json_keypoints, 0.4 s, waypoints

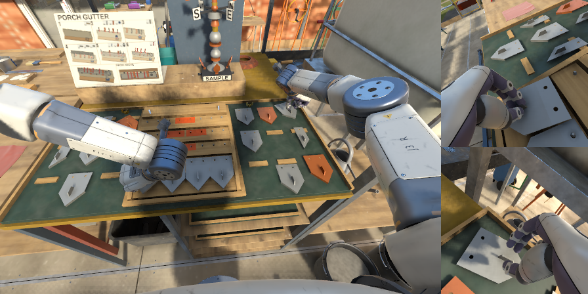R 777 -390 60, 20 0 -98, 28 -96 6, 20, tips 15 29 124, 23 65 125, 7 64 125, -10 40 66, -22 39 59. L 434 206 81, 31 9 -95, 3 -100 -8, 0, tips 15 -41 124, 25 -53 125, 6 -55 125, -10 -43 56, -22 -41 51. Base. Camera 127 -7 559, 65 -5 -76, -8 -100 0
{"right": {"points": [753.2, -390.3, 177.7, 771.7, -371.2, 59.0, 782.9, -409.2, 61.3], "thumb": [14.8, 29.5, 124.3], "index": [23.5, 64.6, 125.3], "middle": [6.6, 63.8, 124.8], "ring": [-9.8, 40.0, 66.1], "little": [-21.6, 39.1, 59.4]}, "left": {"points": [396.5, 195.3, 194.8, 434.3, 195.6, 80.5, 433.6, 215.6, 82.1], "thumb": [14.6, -40.9, 124.3], "index": [24.5, -52.9, 125.5], "middle": [6.0, -54.6, 124.5], "ring": [-9.9, -43.3, 55.7], "little": [-21.6, -41.3, 51.0]}, "base": [0.0, 0.0, 0.000]}

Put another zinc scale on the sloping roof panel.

{"right": {"points": [754.4, -388.2, 177.3, 773.0, -369.2, 58.7, 784.2, -407.2, 61.0], "thumb": [14.8, 29.7, 124.3], "middle": [6.6, 63.7, 124.8], "ring": [-9.9, 40.0, 66.1], "little": [-21.2, 39.3, 58.8]}, "left": {"points": [396.8, 195.7, 195.0, 434.6, 196.0, 80.7, 433.9, 216.1, 82.3], "thumb": [16.8, -58.7, 116.6], "index": [21.9, -43.7, 121.7], "middle": [5.5, -47.6, 121.0], "ring": [-10.1, -43.6, 55.4], "little": [-20.9, -40.5, 51.8]}, "base": [0.0, 0.1, 0.000]}
